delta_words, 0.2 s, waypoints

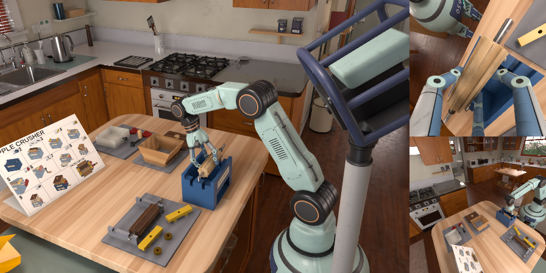R 5 742 1078, 38 91 -17, -82 41 39, 53, tips 0 -39 152, 27 17 147, -28 17 148. Base. Camera 1845, -1 50 87, 100 1 0

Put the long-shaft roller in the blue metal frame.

R right 3 down 6 away 8 tipaway 1 tipright 1 close 15t500514498i494488497m505489497 B500500500
